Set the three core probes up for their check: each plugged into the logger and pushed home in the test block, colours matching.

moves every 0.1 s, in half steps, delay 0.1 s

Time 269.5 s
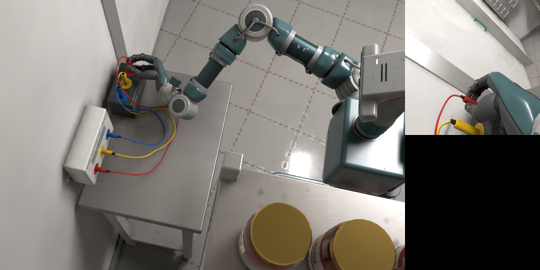C566 R452771432402503521521504598008t517537624i524560625m508560625r490543556l478542551e545734445

R502492498t503534482m496481490
Rt503533483i498485494m495482491
R502490498i498486494
Rt503532484i498487495
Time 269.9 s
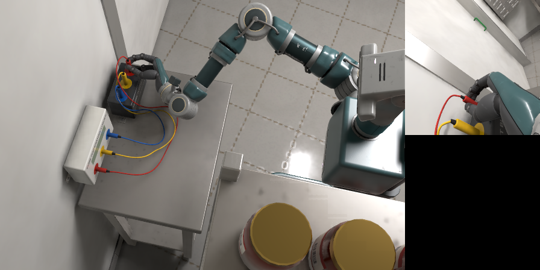C566 R452771432402504521522504598009t517536624i523560625m511560625r490543556l478542551e545734445

hold
hold
R504498497500500500500t503531485i498488495
hold
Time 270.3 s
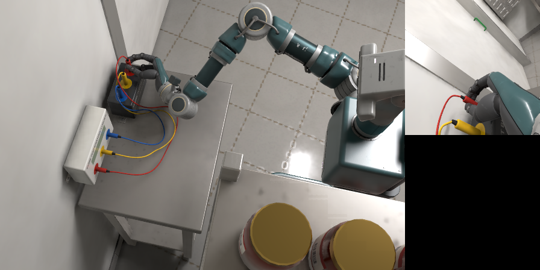C566 R452771432402504521522504598009t516536624i523559625m511560625r490543556l478542551e545734445

hold
hold
Rt504532484m494481490
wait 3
Rt504530486i498489496
Rt502515495i499495499m497490496
Rt500499500i501500500m500499500
Ri500501500m501501500
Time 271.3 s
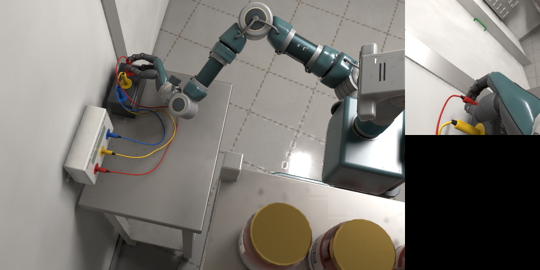C566 R452771432402504521522504598010t517535624i524560625m510560625r490543556l478542551e545734445

Rt500499500i500502500m501502500
Rt500499500i499502500m500502500
Rt500498500i500503500m500503500
Rt499491499i500508500m499507499r500500503l500499501
Rt499492500m499506500r500498506l501498505
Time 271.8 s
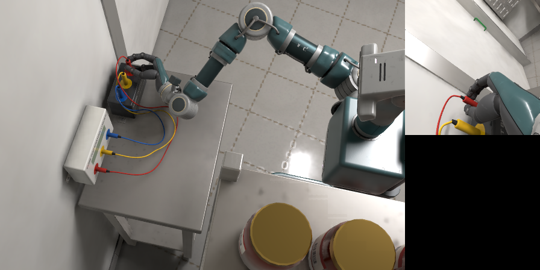C566 R452771432402504521522504598016t516532624i524563625m510563625r490543556l478542551e545734445

Ri500504500m497504500r500496505l500498503
Rr500498505l501498505
Rm498500500r500501503l500499504
Rm499500500r500501503
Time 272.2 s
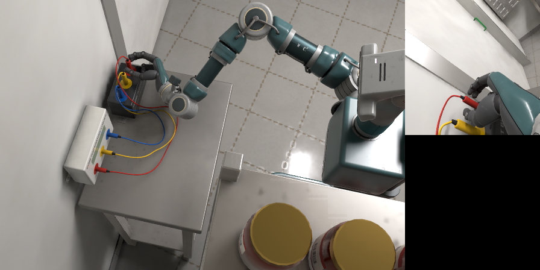C566 R452771432402504521522504598029t515525624i524569625m508569625r490540562l478540555e545734445

Rm499500500r500500502
Rl501500502
R507496496r500499501
R513492495
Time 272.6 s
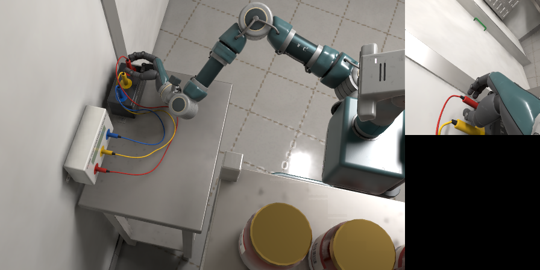C566 R452771432402504521522504598030t515524624i524569625m506569625r490541565l479539559e545734445

R527486492
R542482487e510480510
R556478485e513462505
R564470483e518456509
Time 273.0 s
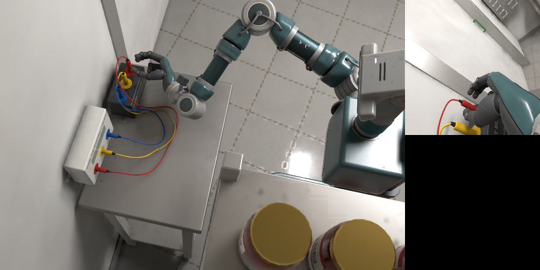C566 R459768430402504521521504598030t515524624i524569625m506569625r490540566l479539560e547731447

R570460482e523456512
R574452481e526442505
R578448480e529436500
R580444480e532432496
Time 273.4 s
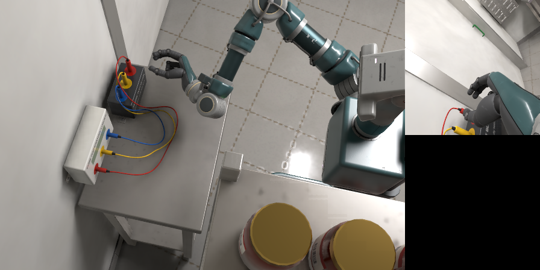C566 R474759427402505521521504598030t515524624i524569625m506569625r490540566l479539560e552720449

R578446480e533430491
R574448481500500502500e534434487
R560460484e530446488
R540472488e523456483
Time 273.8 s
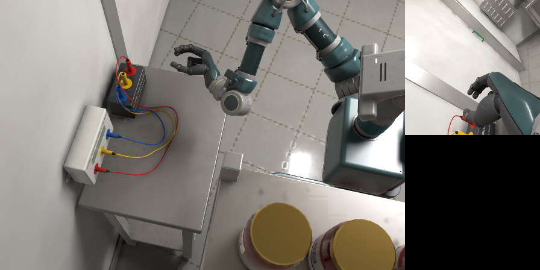C566 R490748423402504521521504598030t515524624i524569625m506569625r490540566l479539560e559705448

R521484492e513470485
hold
R502498498
hold
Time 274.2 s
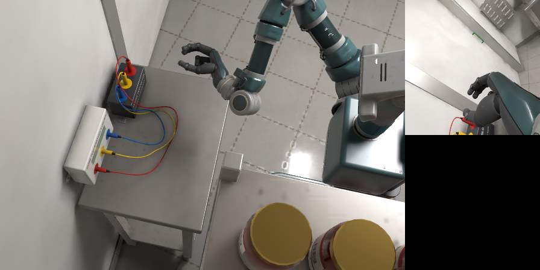C566 R494746422402504521521504598030t515524624i524569625m506569625r490540566l479539560e563698445

hold
R496504499
R486510501
R468522504
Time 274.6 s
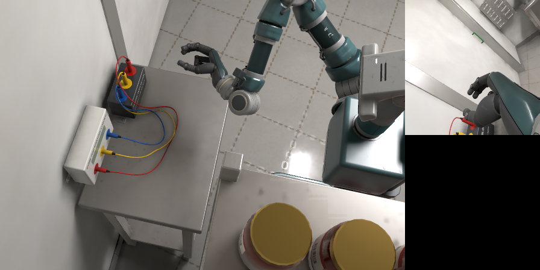C566 R493746423402504521522504598030t515524624i524569625m506569625r490540566l479539560e562698445

R449536508
R435546513
R429550514
R429550514
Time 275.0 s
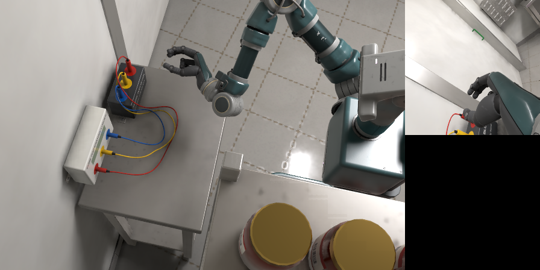C566 R481755426402504522522504598030t515524624i524569625m506569625r490540566l479539560e557704443

R429552514
R431548514
R437540513
R447530511
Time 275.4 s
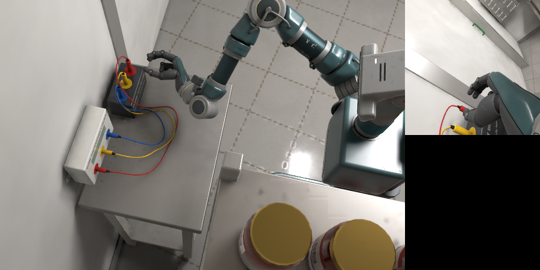C566 R465765429402504521522504598030t515524624i524569625m506569625r490540566l479539560e549714440

R455520509
R460512506e484518483
R464508505
R472506504
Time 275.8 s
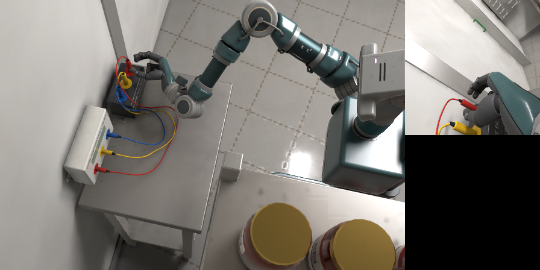C566 R455770431402503521522504598030t515524624i524569625m506569625r490540566l479539560e545720437

R482506504
hold
R500498498
hold
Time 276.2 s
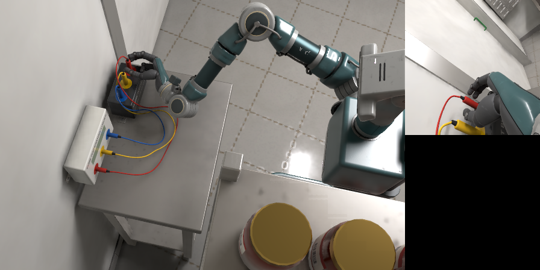C566 R452771432402504521521504598030t515524624i524569625m506569625r490540566l479539560e543722436

hold
Ri500501500
Rt500505500i500496500m500495500
R501498496
Rm500495500
Rt500504500i500496500m500495500
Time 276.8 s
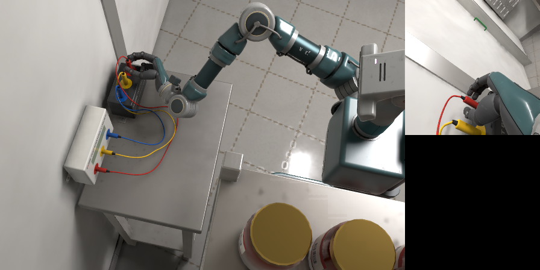C566 R451771432402504521521504598022t515528624i524566625m506565625r490540566l479539560e543722436

Rt500504500m500495500
Ri500496500m500495500
Rt500504500i500496500m500500499
Rt500504500i500496500m500501499
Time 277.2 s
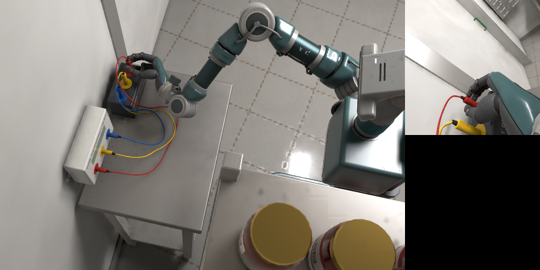C566 R451771432402504521521504598014t515532624i524562625m506561626r490540566l479539560e543722436

Rt500499500i500496500
Rt500508497i499496499m500494498l500500499
Rt503527488i497487495m499485494r500500498l500500498
Rt506543476i496479490m498478489r500500497l500500497
Rt507546471i496476488m498477487r500500497
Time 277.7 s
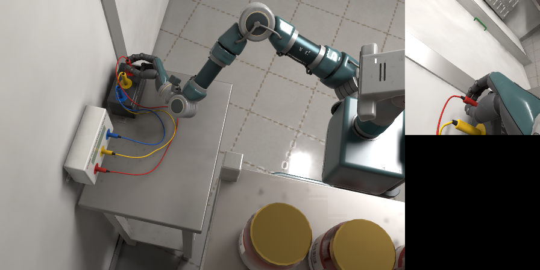C566 R451771432402504521521504598010t515535624i524559625m507560625r490540565l479539559e543722436

Rm497477487r500500497l501501497
R502498498m496477487r500500497
R504506497i497475488m497476487r500500497l501501498
R504514497t508544472r500500497l500500498
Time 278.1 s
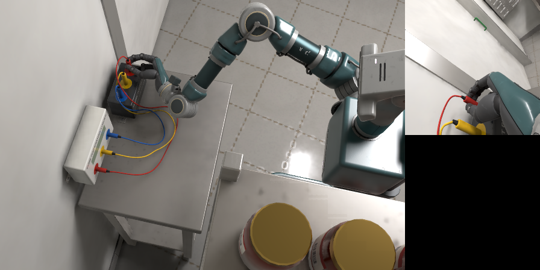C566 R451771432402504521521504598008t515537623i522559625m507560625r490540561l479540555e543722436

R504520497
R504524497i497475487m498476486r500501497l500500498
R504526497
R503528495499500496500
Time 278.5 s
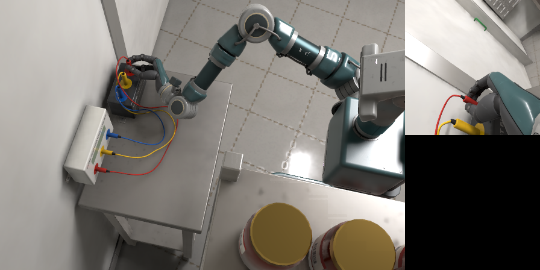C566 R452772432402502521521504598008t516537623i523559625m507560625r490540558l479540553e543723435

R505528495t505545471i495476488r500501499l500501499
R505530495
hold
Rm499476486r500501499l500501499
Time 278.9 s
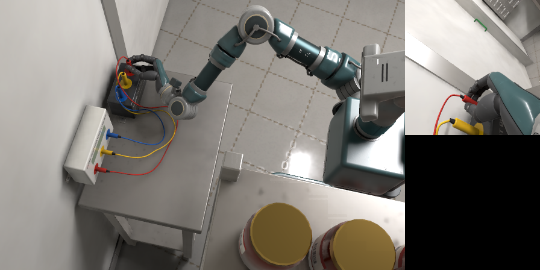C566 R452772432402501522522503598008t518537623i522559625m505560625r490541557l478541552e542724435

hold
hold
R504522497t504541475i498478489m498478488r500501500
R504516497t503538478i499479490m498480489
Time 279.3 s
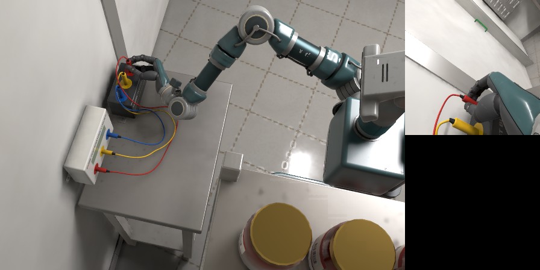C566 R452772432402502522522503598008t518537623i522559625m507560625r490542556l478542551e542724435

R504510497t502536480i497481491m498481490
R504504497t501535482i492484493m498482491r500501500
R503502495t501535483i490485494m499484492
R503502495t502533483
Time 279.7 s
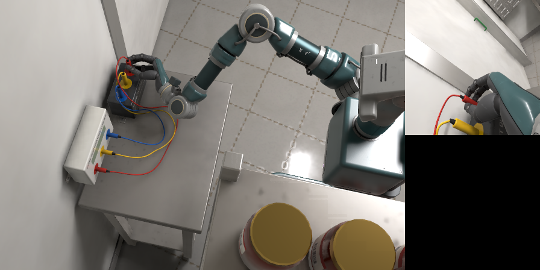C566 R452772432402504521522504598009t517536624i526559625m503560625r490543556l478542551e543723436

Rt504533484
Rt503532484
hold
Rt503531485i498484493
R502498498500500500500
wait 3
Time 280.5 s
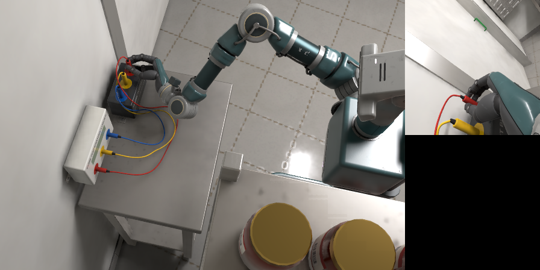C566 R452772432402504522522504598009t517536624i525559625m506560625r490543556l478542551e543722436

Rt502527488i497487495m499486493
Rt501512496i499495498m500494497
Rt500499500i500501500m501500500
Rt500499500i500501500m501501500
Rt500499500i500501500m500501500
Rt500499500i500502500m499502500
Rt500496500i500504500m499504500
Rt499490500i499508500m500508500r500500503l500499501
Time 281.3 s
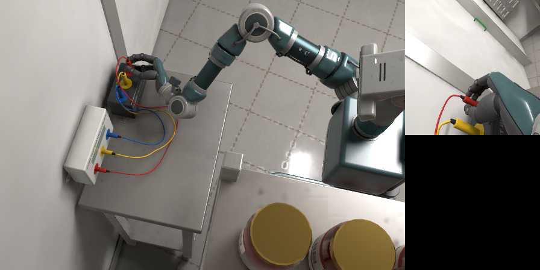C566 R452772432402504522522504598014t517533624i525562625m506563626r490543556l478542551e543722436

Rt499492500i499506500m501505500r500498506l501498505
Rt499495500r500496505l500498504
Rr500498505l501499506
Rr500500504
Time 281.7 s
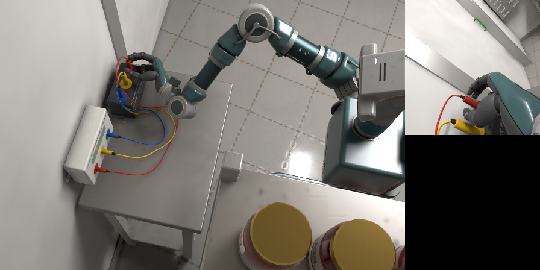C566 R451772432402504522522504598029t516525624i524569625m506569626r490541561l478540555e543722436

Rr500501505l501499504
Rt499500500r500500504l500500502
Rr500500504l500500501
R509500496
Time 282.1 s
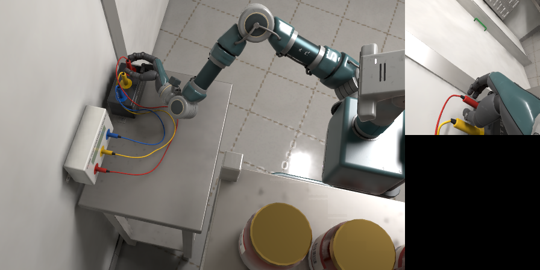C566 R451772432402504522522504598030t515524624i524569625m507569626r490540566l479539559e543722436

R519498494
R533494491
R547484489500500500500r500500499
R558472484r500500498
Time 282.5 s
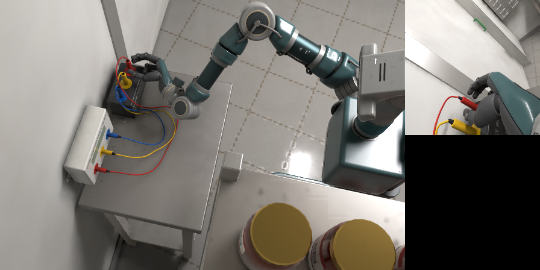C566 R455771431402504522522504598030t515524624i524569625m507569626r490540569l479539560e544721437

R566464483
R572456481
R576448481r500500499
R578442480
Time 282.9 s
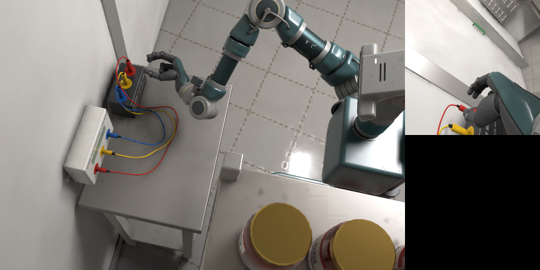C566 R469764428402504521522504598030t515524624i524569625m507569626r490540567l479539559e549713441

R578440480e539452512
R574442481e539454510
R570446482e537462511
R556458485e528472509
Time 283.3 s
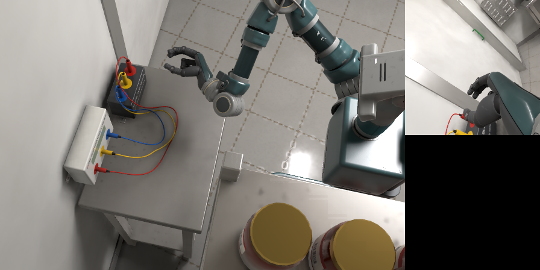C566 R486752425402504521521504598030t515524624i524569625m507569626r490540566l479539559e558703444

R536472489
R517486494
R507496496
hold
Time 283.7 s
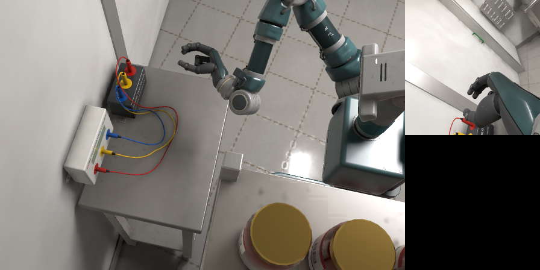C566 R494746423402504521522504598030t515524624i524569625m507569626r490540566l479539559e563698445

hold
hold
hold
hold
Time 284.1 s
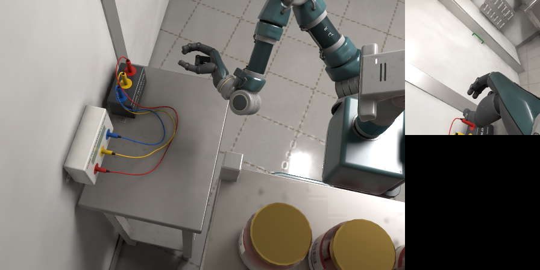C566 R494746423402504522522504598030t515524624i524569625m507569626r490540566l479539559e563698445

hold
hold
hold
hold
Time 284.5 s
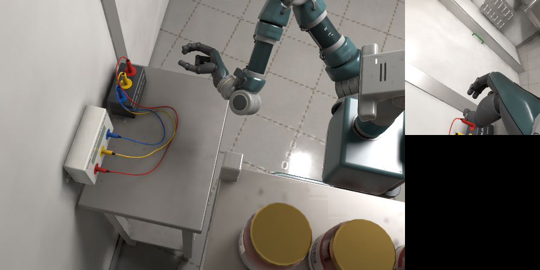C566 R494746423402504522522504598030t515524624i524569625m507569626r490540566l479539559e563698445

done
